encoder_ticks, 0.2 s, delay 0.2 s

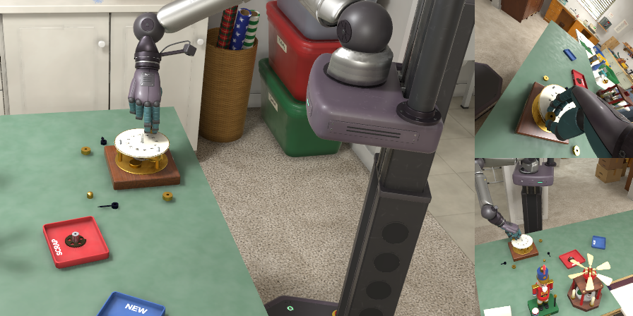R joints 56 88 64 81 138 -63 85, 515 -60 97, -1 -1 -100, -17 99 -1, 13, tips 15 33 124, 24 61 126, 6 61 125, -10 43 56, -22 42 51. Torso joints 845. Base. Camera 260 1416 977, 2 -84 -54, -99 -9 11
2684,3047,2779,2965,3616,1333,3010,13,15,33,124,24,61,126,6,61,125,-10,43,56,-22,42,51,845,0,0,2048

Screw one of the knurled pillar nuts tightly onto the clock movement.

2716,2867,2590,3224,3628,1910,3573,0,19,54,116,21,48,121,6,52,121,-10,43,56,-22,42,51,845,0,0,2048
